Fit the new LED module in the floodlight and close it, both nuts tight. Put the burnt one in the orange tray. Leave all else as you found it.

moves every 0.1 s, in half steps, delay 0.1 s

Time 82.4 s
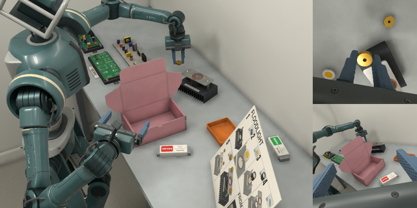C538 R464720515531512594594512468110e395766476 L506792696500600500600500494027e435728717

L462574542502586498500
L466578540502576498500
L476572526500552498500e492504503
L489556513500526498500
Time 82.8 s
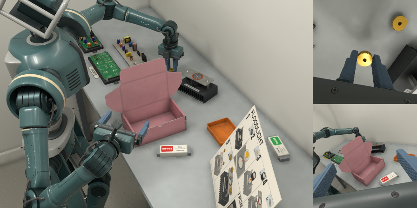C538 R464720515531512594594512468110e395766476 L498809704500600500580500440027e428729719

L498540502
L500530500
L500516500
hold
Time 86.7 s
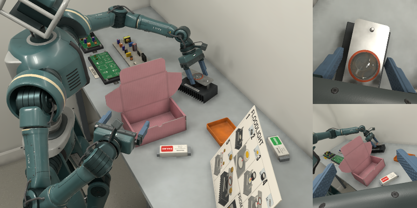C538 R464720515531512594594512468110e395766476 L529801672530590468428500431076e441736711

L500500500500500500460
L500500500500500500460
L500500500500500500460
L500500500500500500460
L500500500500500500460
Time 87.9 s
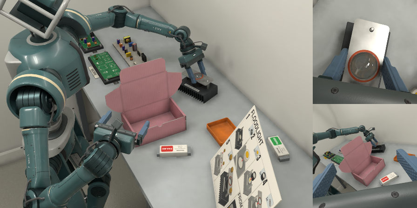C538 R465720515531512594594512468110e395766476 L529800672530590468428500431058e441736711

hold
hold
hold
L500498500
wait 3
L500488500
L498474502500498500500
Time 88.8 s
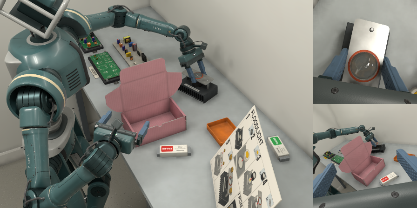C538 R465720515531512594594512468110e395766476 L529800672530590468428500431058e441736711

L493458513502490502500
L485448530503476506500
L470456563503450508500
L457474593505428508500
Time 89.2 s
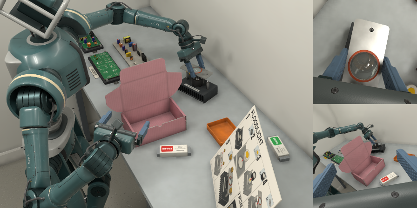C538 R465720515531512594594512468110e395766476 L527792675532591472434500425058e439732714

L448496606503416506500
L448512606502414502500
L455540595502422498500
L463564578499436494500
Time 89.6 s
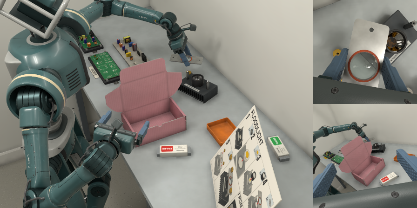C538 R464720515531512594594512468110e395766476 L517790696539592495486500401058e425725721

L473588555499454494500
L485594534499472494500
L493582515500486498500
L498564504
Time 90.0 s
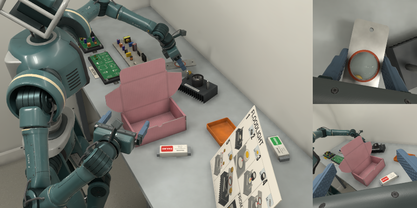C538 R464720515531512594594512468110e395766476 L512806708542590509521500402058e422726722

L498544500
L498530500
L500514500
hold
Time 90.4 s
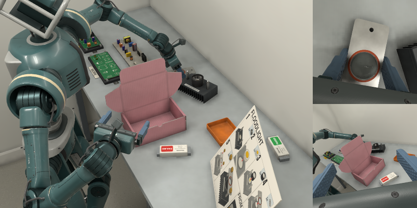C538 R465720515531512594594512468110e395766476 L511817709542590510523500403058e424731721

L498504498500500500500
hold
hold
L500504498500500502518
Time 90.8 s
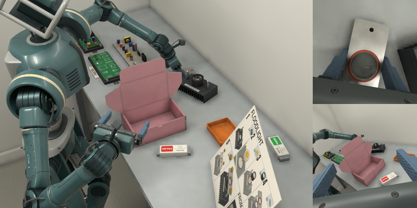C538 R464720515531512594594512468110e395766476 L511817709543590510523500403058e424731721

hold
hold
hold
hold
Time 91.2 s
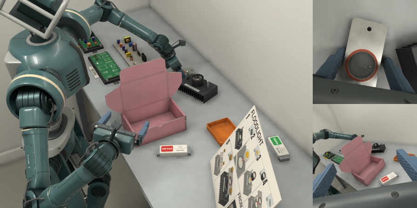C538 R464720515531512594594512468110e395766476 L511817708543590510523500403071e424731720

hold
L498500504
L498480504
L500454500498502500500
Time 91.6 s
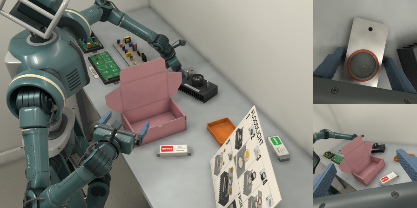C538 R464720515531512594594512468110e395766476 L511817708543590511523500403076e424731721

L505424491498504500500
L506406483500510502496
L515402466500522502500
L525412445500534504500
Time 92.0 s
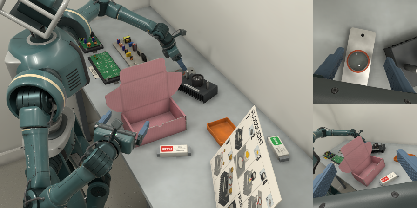C538 R464720515531512594594512468110e395766476 L512800706542590508518500402072e421726723

L537434422500546504500
L545460405498556504500e550512481
L548484397498562500500
L546502399500562498500
